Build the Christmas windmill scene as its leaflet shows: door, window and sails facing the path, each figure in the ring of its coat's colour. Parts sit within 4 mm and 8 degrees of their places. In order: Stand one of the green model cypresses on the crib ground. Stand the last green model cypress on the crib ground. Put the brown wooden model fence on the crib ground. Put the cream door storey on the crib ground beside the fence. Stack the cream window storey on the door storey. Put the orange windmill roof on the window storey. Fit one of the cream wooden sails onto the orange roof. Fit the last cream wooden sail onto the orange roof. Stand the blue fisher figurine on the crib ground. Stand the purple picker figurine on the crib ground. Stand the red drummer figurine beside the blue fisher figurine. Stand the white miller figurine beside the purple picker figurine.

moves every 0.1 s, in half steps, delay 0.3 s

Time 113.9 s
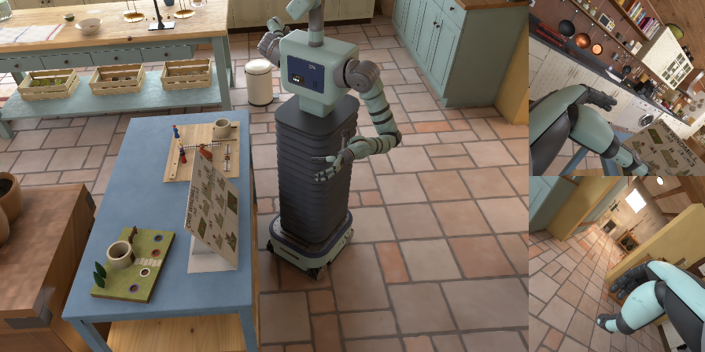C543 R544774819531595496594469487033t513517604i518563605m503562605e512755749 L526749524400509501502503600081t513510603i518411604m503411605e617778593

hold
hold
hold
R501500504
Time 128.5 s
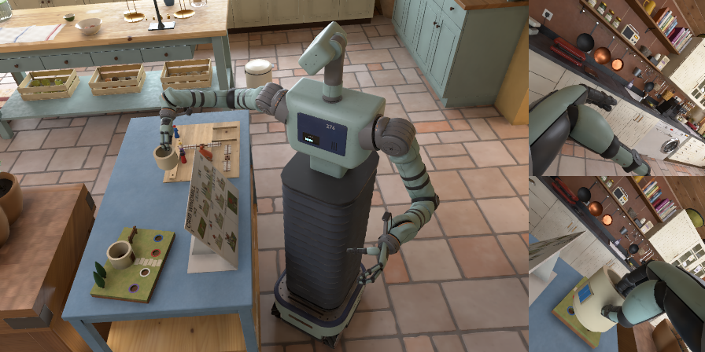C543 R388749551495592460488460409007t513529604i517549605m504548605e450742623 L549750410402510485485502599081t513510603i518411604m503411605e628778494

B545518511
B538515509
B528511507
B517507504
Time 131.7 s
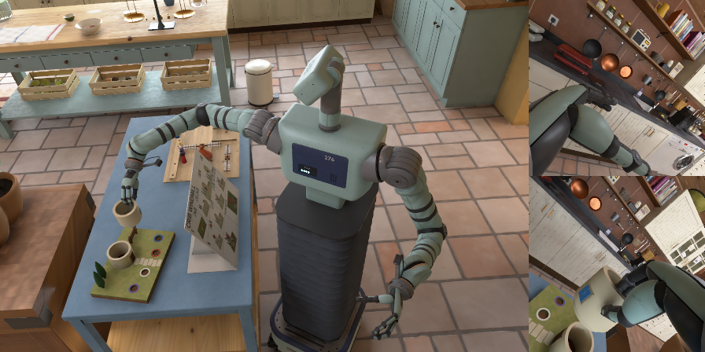C543 R364759495490592461474460412007t513529604i517549605m504548605e429726580 L550750377402510480480502598081t513510603i518411604m503411605e625778465

R479534480499526503500
R489526489499518503500
R493522492500514500500
R500522483499510498500
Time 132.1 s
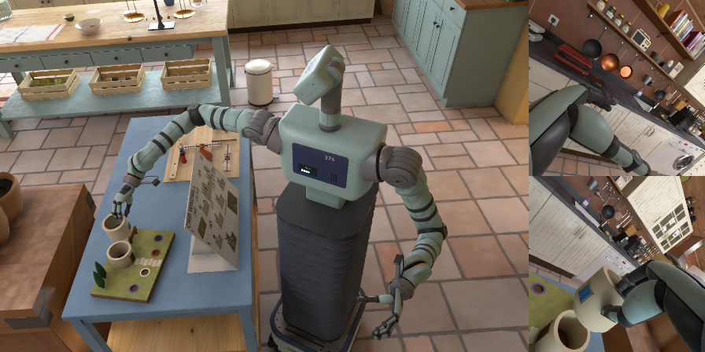C543 R356770488480592466453460421007t514529604i517549605m504548605e423721574 L551750377402510480480502598081t513510603i518411604m503411605e625778465

R500522483498510501500
R491528499499516503500
R485546506501522502500
R491552504503518501500
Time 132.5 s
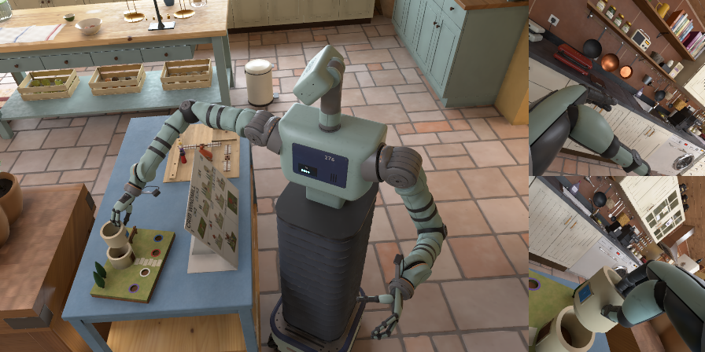C543 R354777485477592467445460427007t514529604i517549605m504548605e417709564 L551750377402510480480502598081t513510603i518411604m503411605e625778465

R499540503t500508498m500496498
R505520502
R506504500
hold
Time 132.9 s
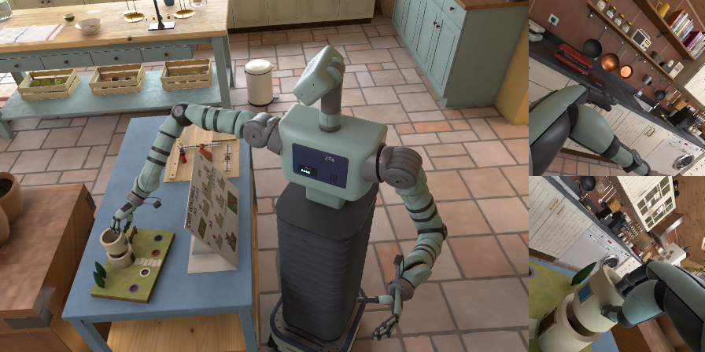C543 R351788486473592471437460434007t514529604i517549605m504548605e414711558 L550750377402510480480502598081t513510603i518411604m503411605e625778465

hold
hold
hold
R503496501496504506500
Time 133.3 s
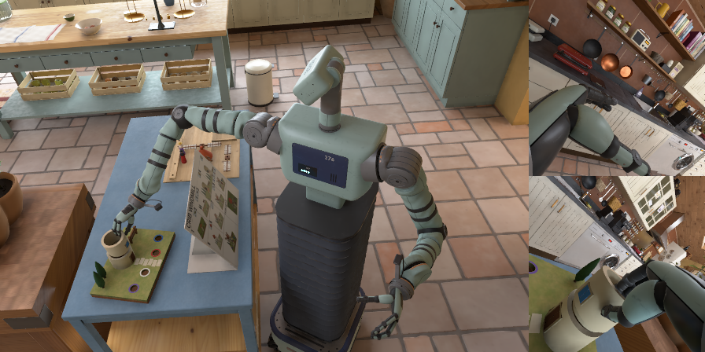C543 R351789485473592471437460433007t513529604i517549605m504548605e414712557 L551750377402510480480502598081t513510603i518411604m503411605e625778465

R503496501493506509500
R504496500491504510500
R504494499490504508500
R504494499493504505500
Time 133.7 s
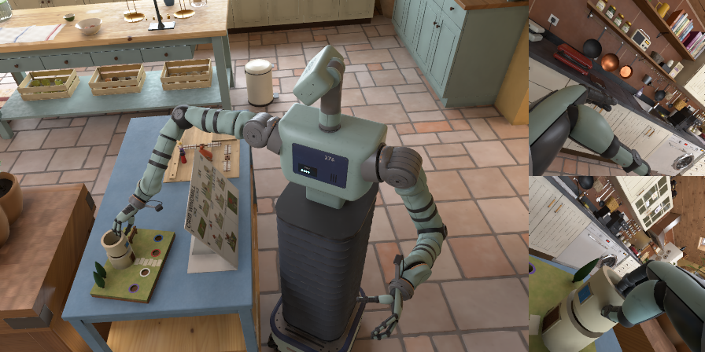C543 R351789485470590470437457435007t513529604i517548605m504548605e414712557 L550750377402510480480502598081t513510603i518411604m503411605e625778465

hold
hold
R504496499
R504500499501498502500
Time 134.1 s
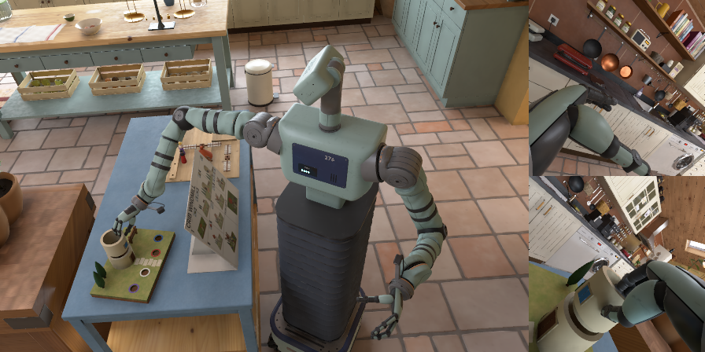C543 R351789485465587466437451440007t513528604i517548605m504548605e414714558 L551750377402510480480502598081t513510603i518411604m503411605e625778465

R504502499
R503504501
R503504501
R504504500
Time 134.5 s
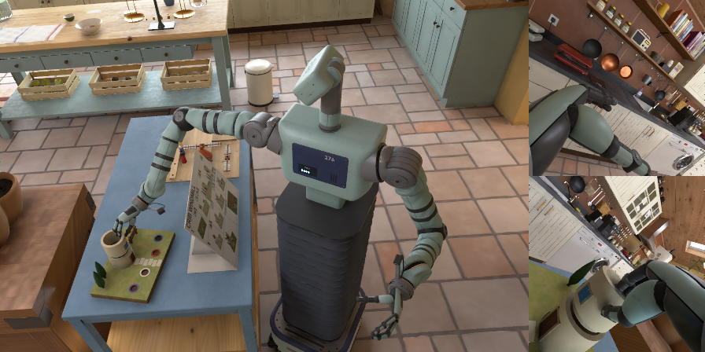C543 R351790485465587466438451439007t513528604i517548605m504548605e414715558 L551750377402510480480502598081t513510603i518411604m503411605e625778465

R504506500
R506506500
hold
hold
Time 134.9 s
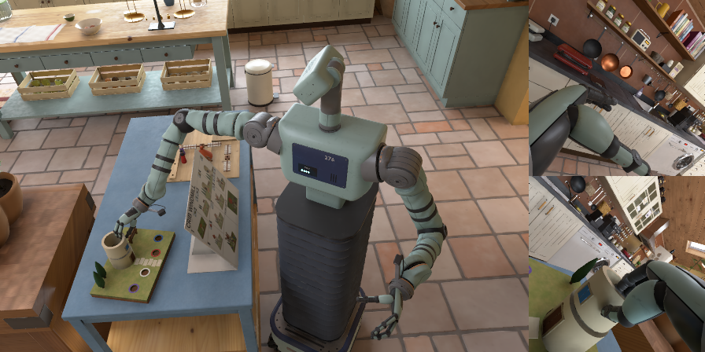C543 R351792485465587466438451439007t513528604i517548605m504548605e414717558 L550750377402510480480502598081t513510603i518411604m503411605e625778465

hold
hold
R502496499t501507498i500496499m500497499
Rt500502500i500499500m500499500
Rt500499500i500501500m500501500
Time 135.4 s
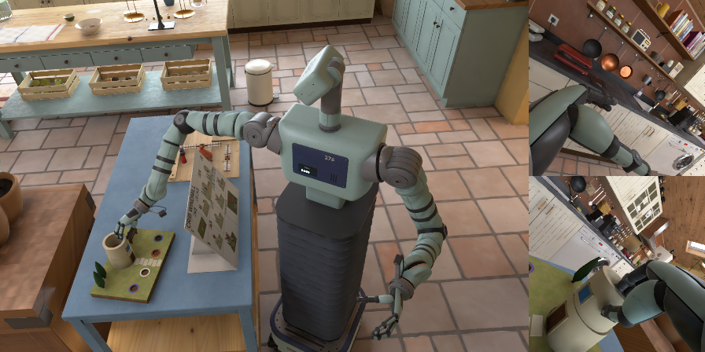C543 R352793485465587466438451439007t513529604i517548605m504548605e414718557 L551750377402510480480502598081t513510603i518411604m503411605e625778465

Rt500499500i500501500m500501500
Rt500498500i500502500m500502500
Rt500497500i500502500m500503500
Rt500494500i500506500m500507500
Rt500491500i500509500m500510500
Rt500493500
Rt500496500
